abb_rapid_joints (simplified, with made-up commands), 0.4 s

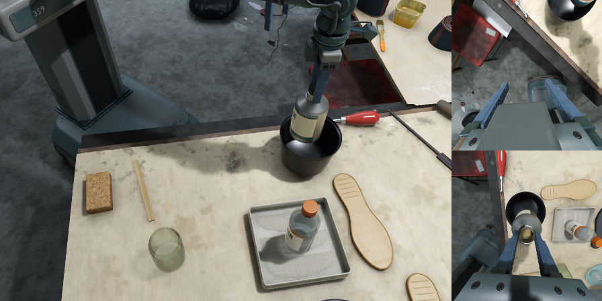R joints -16 177 185 0 -90 156, 787 33 273, 0 -1 -100, 63 -77 1, 33. L joints 5 40 79 0 -90 -5, 569 216 273, 0 0 -100, 0 -100 0, 80. Torso joints 617. Camera 992 -581 894, -35 47 -81, 80 60 0
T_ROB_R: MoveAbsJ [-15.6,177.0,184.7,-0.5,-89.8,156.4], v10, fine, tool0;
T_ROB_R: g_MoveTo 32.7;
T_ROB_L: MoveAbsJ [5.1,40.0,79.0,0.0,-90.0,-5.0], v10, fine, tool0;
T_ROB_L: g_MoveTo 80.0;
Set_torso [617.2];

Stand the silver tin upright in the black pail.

T_ROB_R: MoveAbsJ [-16.6,183.6,191.2,-0.3,-89.4,157.8], v80, fine, tool0;
T_ROB_R: g_MoveTo 0.0;
